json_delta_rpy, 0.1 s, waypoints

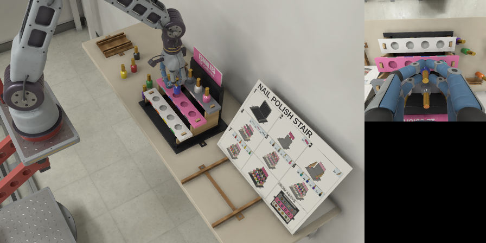R 732 -161 181, 0 1 -100, 2 100 1, 0, tips 18 -6 146, 18 7 146, -18 14 146, -18 -14 146. Base. Camera 186 -1072 1215, 35 54 -77, 84 -54 1

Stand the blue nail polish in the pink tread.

{"arm": {"position": {"x": -0.5, "y": 0.4, "z": -2.1}, "rotation": {"roll": -0.2, "pitch": 0.1, "yaw": -0.5}, "thumb": {"thumb_x": 0.0, "thumb_y": 2.7, "thumb_z": -1.2}, "index": {"index_x": 0.0, "index_y": -4.0, "index_z": -2.0}, "middle": {"middle_x": 0.0, "middle_y": -5.4, "middle_z": -1.4}, "ring": {"ring_x": 0.0, "ring_y": 5.2, "ring_z": -1.7}}, "base": {"forward": 0.0, "left": 0.5, "turn_left": 0.0}}
